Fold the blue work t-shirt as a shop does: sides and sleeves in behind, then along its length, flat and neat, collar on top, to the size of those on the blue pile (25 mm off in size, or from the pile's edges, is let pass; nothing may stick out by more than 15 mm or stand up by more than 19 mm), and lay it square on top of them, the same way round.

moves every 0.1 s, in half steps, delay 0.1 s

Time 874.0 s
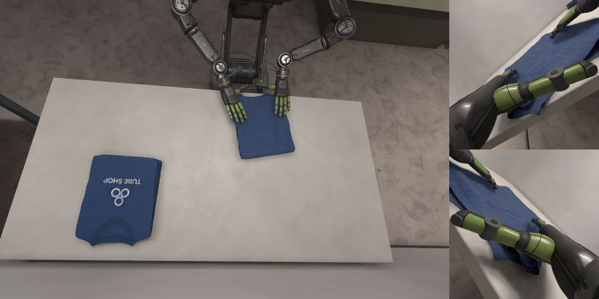C571 R534743378517592465540461417096t623503533i527643597m505652603r482645597l461625583e470673463 L588742389499592461503539592096t623497533i527358599m505349605r482355598l462375583e657679459

R501518503 L501518503
R499516502 L501516503
L501508503
R501502503
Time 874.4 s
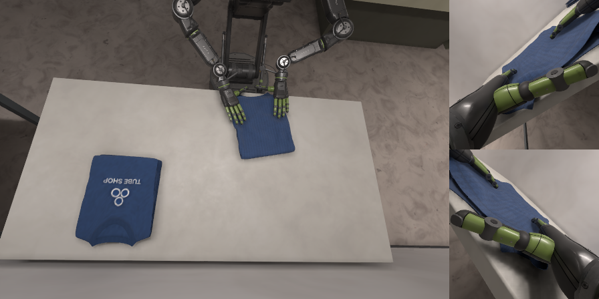C571 R534747378517592465540461417096t623503533i527644597m505653602r482645597l461625583e471677464 L588745389499592460503540592096t623497533i527358598m505348603r482355598l462375583e656681459

hold
hold
R500490500 L501492503
R499480502e499476491 L501482503
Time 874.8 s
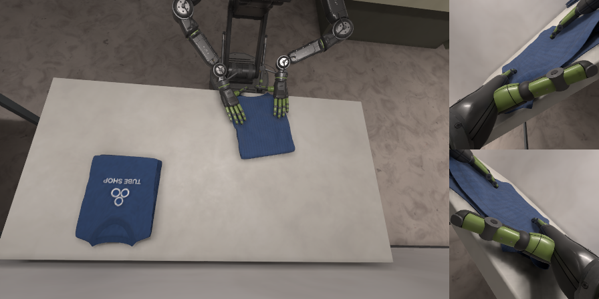C571 R534746378517592465540461417096t623503533i527644597m505653602r482645597l461625583e471676464 L588744389499592460503540592096t623497533i527358598m505348603r482355598l462375583e656681459

R501474503 L500476500
R502470501 L500472500
R501470503 L501468503
R499468502500498500500 L501468503
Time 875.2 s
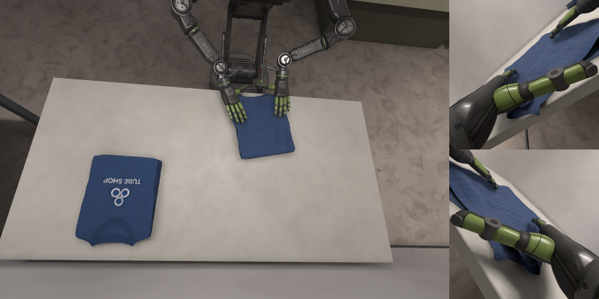C571 R534741378517592465540461417096t623503533i527643597m505652603r482645597l461625583e469671463 L588739389499592461503539592096t623497533i527358599m505349605r482355598l462375583e657678459

R499470502 L502472501
R499476502 L502474501e502482494
R501480503 L499478502
R501484503 L499484504
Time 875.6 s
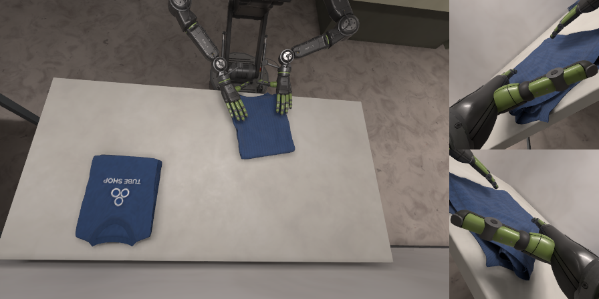C571 R534735378517592465541461417096t623503533i527643597m505652603r482645597l461625583e468666462 L589734389499592461503539592096t623497533i527358599m505349605r482355598l462375583e658675458

R500490513 L498492512
R496496524 L496496524
R493498544 L491498543
R489498562 L486498559t500501500
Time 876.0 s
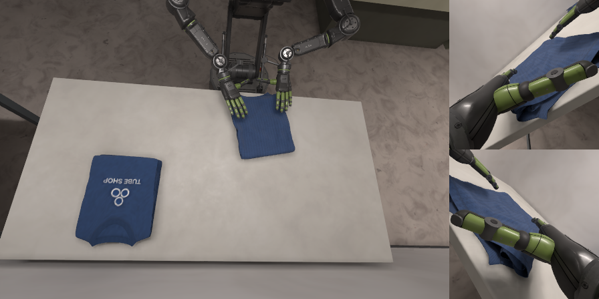C571 R533735383517592465541461417096t623503533i527643597m505652603r482645597l461625583e464666465 L587733395499592461503539592096t623497533i527358599m505349605r482355598l462375583e659675459

R487498567e463500534 L483498566e501508504
R488498564 L486498565e497506501
R491500550 L489498549
R495500532 L493500532
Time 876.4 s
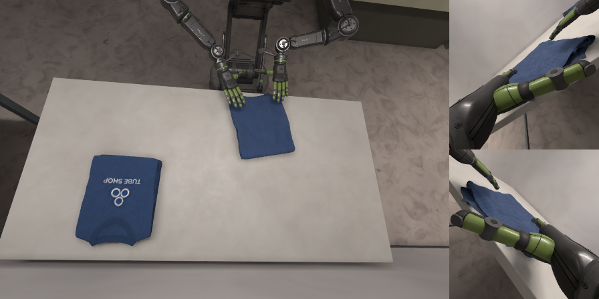C571 R531735396517592465541461418096t623503533i527643597m505652603r482645597l461625583e457667473 L584733408499592461503539592096t623495534i527358599m505349605r482355598l462375583e659678460

R499502515 L497502516
R502508507 L501508504
R501514503 L502516501
R502520501 L501520503
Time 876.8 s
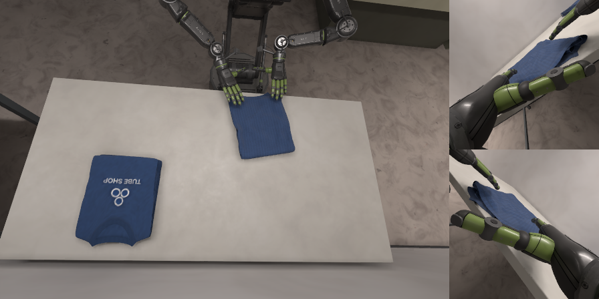C571 R530737398517592465541461417096t623503533i527643597m505652603r482645597l461625583e456668474 L584735409499592461503539592096t623495534i527358599m505349605r482355598l462375583e659679460

R502522501 L501522503
R501524503 L501524503
R501524503 L501526503
R502524501 L501526503e494508500
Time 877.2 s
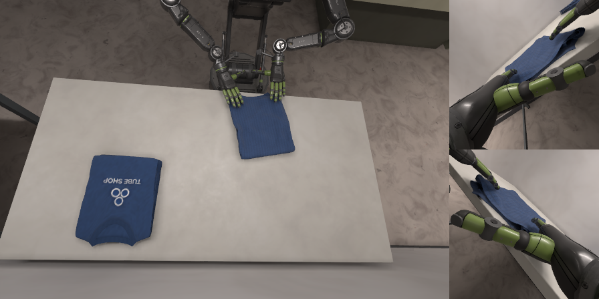C571 R530742398517592465541461417096t623503533i527643597m505652603r482645597l461625583e457673474 L584741409499592461503539592096t623495534i527358599m505349605r482355598l462375583e658683461

R500522500 L499522502
R501518503 L500516500
R501508503 L501510503
R501502503
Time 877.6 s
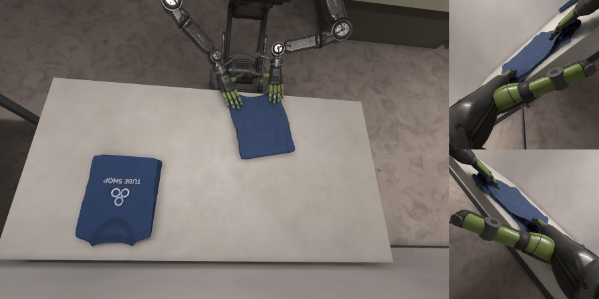C571 R530746398517592465541461418096t623503533i527643597m504653603r482645597l461625583e458676475 L583745409499592461503539592096t623495534i527358598m504349604r482355598l462375583e657684461

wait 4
Lm500501501
R504500501
hold
R502498501 L502500501
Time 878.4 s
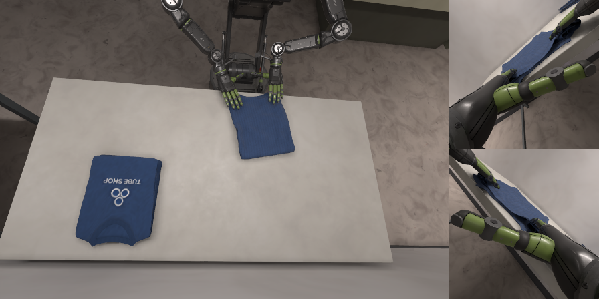C571 R531747398517592465541461418096t623503533i527643597m504653602r482645597l461625583e458676475 L584745409499592460503540592096t623496534i527358598m504348603r482355597l462375583e657684461

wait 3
R502500501
R502502501 L502502501
R501502503
hold
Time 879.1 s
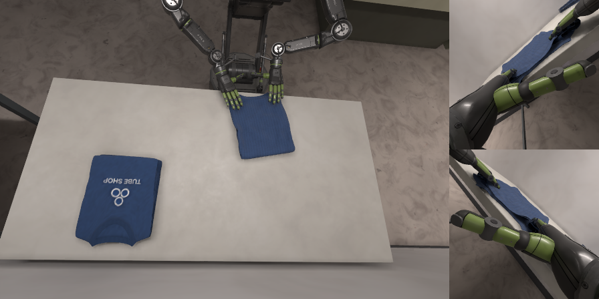C571 R531747398517592465541460418096t623503533i527643597m504653602r482646597l461625583e459677475 L584745409499592460503540592096t623496534i527358598m505348603r482355597l462375583e657684462

R501500503502502501500 L501500503502502501500
R504500506m500499501 L505500504
R509500510500504500500e506500494 L511500506502504501500
R512500515500504500500 L514500507
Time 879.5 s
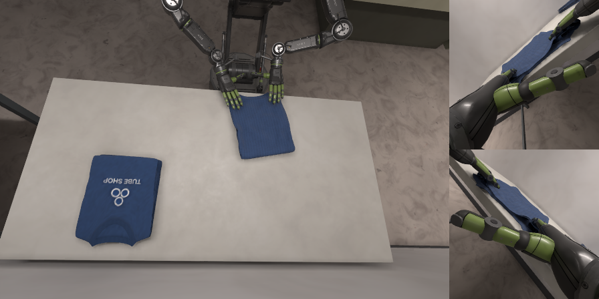C571 R531747399517592464539460417096t623503533i527644596m504653602r482646597l461625583e459677474 L585745410498592461505540592096t623496534i527358598m505348603r482355597l462375583e659684462

R515498518502504501500 L516500508500504500500
R517500519501504503500 L518500509500504500500
R517498519499504502500 L518500509502504501500
R515500518500504500500 L518500509502504501500
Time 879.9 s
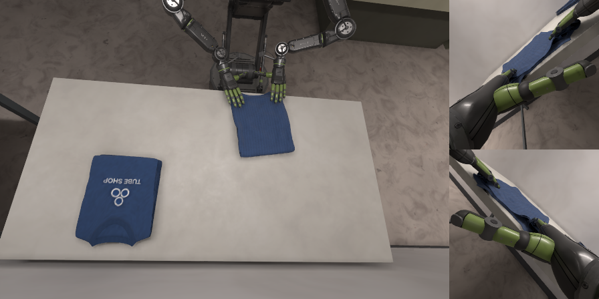C571 R534747402515592463536460416096t623503533i527644596m504653602r482646597l461625583e459678474 L588745411497592460507540591096t623496534i527358598m505348603r482355597l462375583e663683464

R516500516502504501500 L516500508502506501500
R514498515502504501500 L514500507
R516498516500504500500 L515500505500504500500
R516500516500504500500 L517500506500506500500
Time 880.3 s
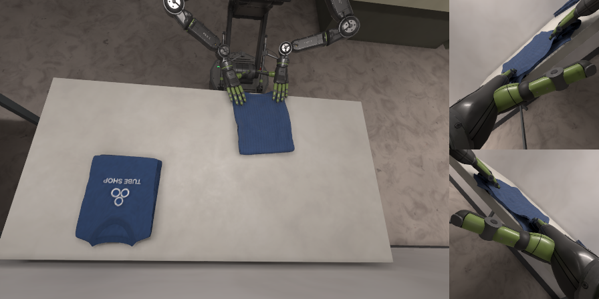C571 R537747405514592463533460414096t623503533i527644596m504653602r482646597l461625583e460680474 L591745412495592460511540591096t623496534i527358598m505348603r482355597l462375583e667682466

R516500516502504501500 L517500506e517488506
R514498514502506501500 L515498505502504501500e514486503
R514500515 L515498505503504499500
R514500515499504502500 L514500507502504501500
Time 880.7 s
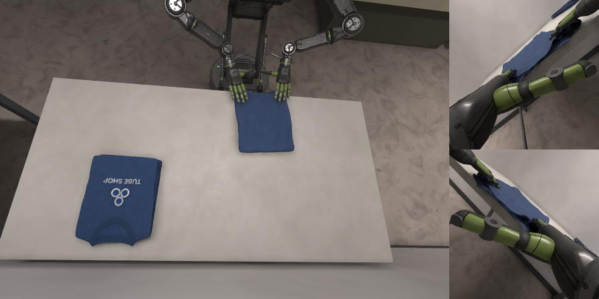C571 R540747409513592463530461413096t623503533i527644596m504653601r482646597l461625583e462681474 L594745413494592461514539591096t623496534i527358598m505348603r482355597l462375583e670679468

R514498514499504502500 L515500505500504500500
R514500514500504500500 L515500505500504500500
R512500513500504500500 L515500505502504501500
R512498513502504501500e510500491 L513500505502504501500
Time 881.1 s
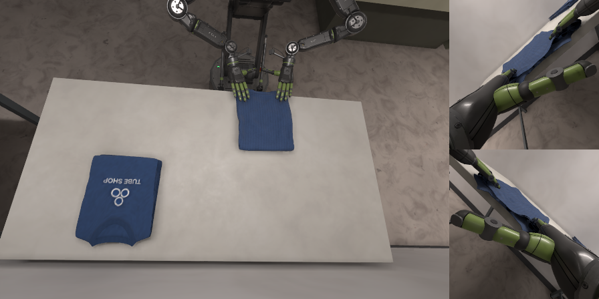C571 R543747411511592462527460412096t623503533i527644596m504653602r482646597l461625583e464684473 L597745414492592461517539590096t623496534i527358598m505348603r482355597l462375583e674678470

R512498513502504501500 L511498504500504500500
R511500510 L511500504500504500500
R511500510500502500500 L511500504
R509498510500504500500 L511500504502502501500
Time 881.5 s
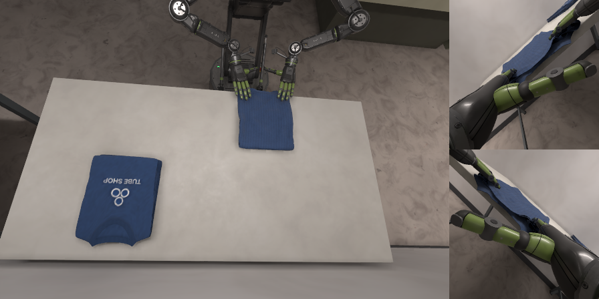C571 R546747413510592462525460412096t623503533i527644596m504653602r482646597l461625583e466685472 L600745415491592461520540590096t623496534i527358598m505348603r482355597l462375583e676677472

R509498510 L509500503502504501500
R507500509502502501500 L508498503
R506500506 L508498503501502498500
R504500506500502500500
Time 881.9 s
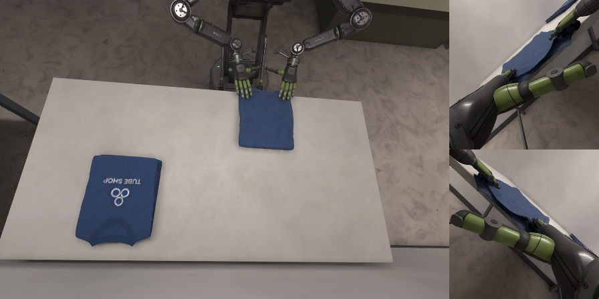C571 R547747415510592462523461411096t623503533i527644596m504653602r482646597l461625583e467686472 L602745415491592462522539589096t623496533i527358598m505348603r482355597l462375583e678676473

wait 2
R500498500
hold
R499498502 L499500502
R497500503 L499500504
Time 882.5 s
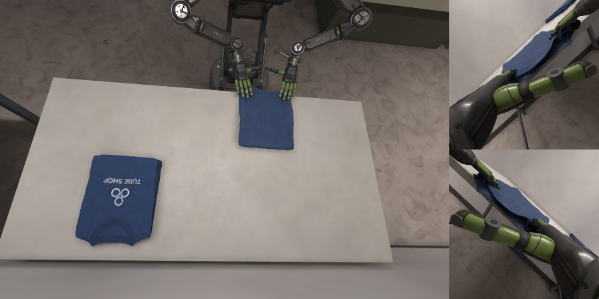C571 R547747415510592462522460411096t623503533i527644596m504653602r482646597l461625583e467686472 L602745415491592462523539589096t623496533i527358598m505348603r482355597l462375583e678676473

R496500505502498501500 L497500508
R496498505 L497500509502498501500
R495498507500498500500 L495500509
R495500507 L495500509500498500500
